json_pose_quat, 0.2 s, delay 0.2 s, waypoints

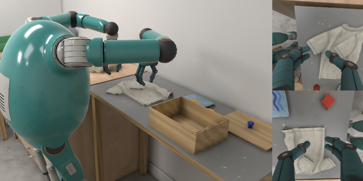R 444 -105 127, 1 -1 -100, -100 -1 -1, 39, tips 0 -29 145, 12 27 146, -12 27 146. L 387 128 126, 1 0 -100, 100 0 1, 41, tips 0 29 145, 12 -29 147, -12 -29 147. Base. Camera -423 -1204 677, 54 74 -40, 81 -59 1
{"right": {"position": [0.444, -0.105, 0.127], "rotation": [0.001, -0.710, 0.704, -0.006], "gripper": 0.039, "thumb": [0.000, -0.029, 0.145], "index": [0.012, 0.027, 0.146], "middle": [-0.012, 0.027, 0.146]}, "left": {"position": [0.387, 0.128, 0.126], "rotation": [0.002, 0.706, 0.709, 0.004], "gripper": 0.041, "thumb": [0.000, 0.029, 0.145], "index": [0.012, -0.029, 0.147], "middle": [-0.012, -0.029, 0.147]}, "base": [0.000, 0.000, 0.000]}

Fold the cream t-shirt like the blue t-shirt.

{"right": {"position": [0.442, -0.105, 0.112], "rotation": [0.005, -0.710, 0.704, -0.010], "gripper": 0.030, "thumb": [0.000, -0.024, 0.145], "index": [0.012, 0.023, 0.146], "middle": [-0.012, 0.022, 0.146]}, "left": {"position": [0.384, 0.127, 0.111], "gripper": 0.032, "thumb": [0.000, 0.027, 0.145], "index": [0.012, -0.026, 0.147], "middle": [-0.012, -0.026, 0.147]}}
